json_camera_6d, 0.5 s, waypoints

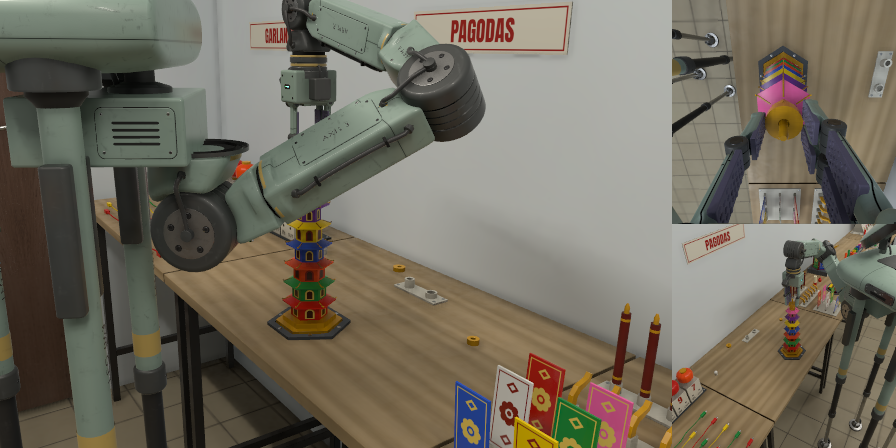R -48 -122 1111, -1 96 27, 83 -14 53, 35. Base. Camera 507, 1 -96 -27
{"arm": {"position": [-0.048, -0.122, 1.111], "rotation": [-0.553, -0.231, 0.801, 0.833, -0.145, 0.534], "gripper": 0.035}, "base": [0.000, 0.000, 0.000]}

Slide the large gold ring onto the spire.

{"arm": {"position": [-0.048, -0.119, 1.112], "rotation": [-0.553, -0.227, 0.802, 0.833, -0.138, 0.535], "gripper": 0.046}, "base": [0.000, 0.000, 0.000]}
